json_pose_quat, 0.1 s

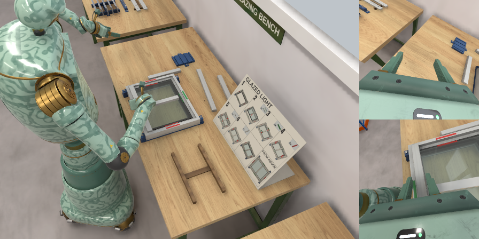R 345 26 939, -3 77 -64, 100 3 -1, 34. L 341 506 1044, 74 35 -58, 42 -91 -2, 80. Base. Camera 180 -1020 2017, 23 61 -76, 94 -35 0
{"right": {"position": [0.345, 0.026, 0.939], "rotation": [0.307, -0.632, -0.649, -0.292], "gripper": 0.034}, "left": {"position": [0.341, 0.506, 1.044], "rotation": [0.105, -0.868, -0.186, -0.447], "gripper": 0.080}, "base": [0.000, 0.000, 0.000]}

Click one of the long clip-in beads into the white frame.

{"right": {"position": [0.346, 0.026, 0.940], "gripper": 0.000}, "left": {"position": [0.340, 0.506, 1.045]}}
